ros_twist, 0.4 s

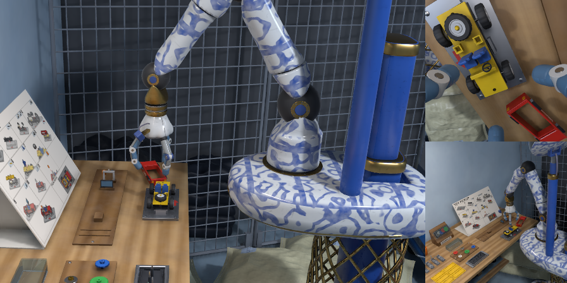R 427 -46 112, -1 -1 -100, 59 -81 0, 80, tips 0 -48 146, 41 24 147, -43 25 147. Base. Camera 317 1403 765, -3 -93 -37, -100 1 5

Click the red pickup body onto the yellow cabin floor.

twist: {linear: {x: 0.031, y: -0.172, z: -0.001}, angular: {x: 0.02, y: -0.01, z: 1.38}}
gripper: {position: 0.080}
thumb: {thumb_x: 0.000, thumb_y: 0.000, thumb_z: 0.000}
index: {index_x: 0.002, index_y: 0.001, index_z: 0.001}
middle: {middle_x: 0.000, middle_y: 0.000, middle_z: 0.000}
cmd_vel: {linear: {x: 0.000, y: 0.000}, angular: {z: 0.000}}
